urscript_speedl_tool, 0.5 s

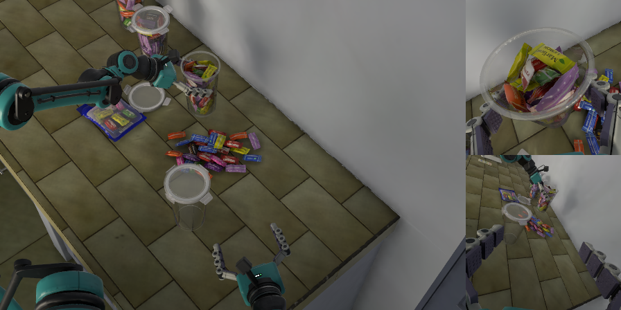R 47 1222 630, -21 31 93, 94 -21 28, 116. L -66 1372 1211, 79 54 29, 34 0 -94, 97. Camera 1549, 1 82 57, 100 -2 0

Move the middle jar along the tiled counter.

speedl(in_tool([-0.085, 0.074, 0.155, 0.01, -0.04, 0.15]), a=5) # right
rq_move(0) # right
speedl(in_tool([0.037, 0.223, 0.068, -0.60, 0.00, 0.39]), a=5) # left
rq_move(62) # left
